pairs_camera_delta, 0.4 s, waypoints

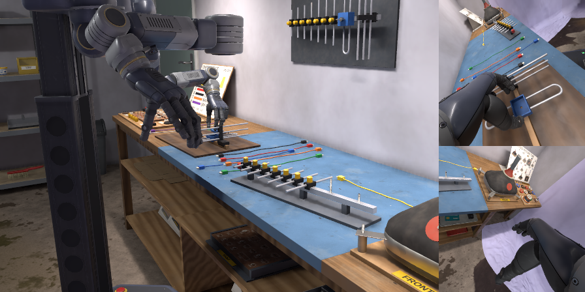R -95 -17 845, 3 97 25, 91 8 -41, 96, tips 15 -12 123, 21 106 124, 4 106 125, -13 107 122, -28 104 102. L -27 -82 1836, -11 98 14, -48 -18 86, 59, tips 15 -10 125, 24 -84 125, 6 -84 125, -10 -40 66, -21 -39 60. Base. Camera 452, -4 -97 -24

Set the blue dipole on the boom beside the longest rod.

R: position x=+0 y=+0 z=+0 | L: position x=+0 y=+33 z=+7 rotation rx=+0.3 ry=+0.0 rz=-0.1 grip=+1 thumb thumb_x=+0 thumb_y=+0 thumb_z=+0 index index_x=+0 index_y=+0 index_z=+0 middle middle_x=+0 middle_y=+0 middle_z=+0 little little_x=+0 little_y=+0 little_z=+0 | base forward=+0 left=+0 turn_left=+0.0
